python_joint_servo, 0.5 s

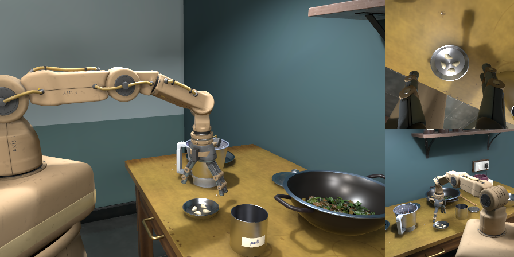R joints 42 78 37 -19 74 37, 393 -292 861, 5 -1 -100, -17 -99 0, 106, tips 0 -63 122, 10 62 123, -10 62 123. Torso joints 492. Camera -363 -572 1220, 90 37 -24, 38 -93 0
arm.servo_j([0.733, 1.364, 0.643, -0.330, 1.290, 0.638])
arm.gripper.move(0.106)
arm.move_thumb(0.000, -0.063, 0.122)
arm.move_index(0.010, 0.062, 0.123)
arm.move_middle(-0.010, 0.062, 0.123)
torso.move(0.492)

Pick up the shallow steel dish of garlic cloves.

arm.servo_j([0.742, 1.542, 0.569, -0.289, 1.159, 0.671])
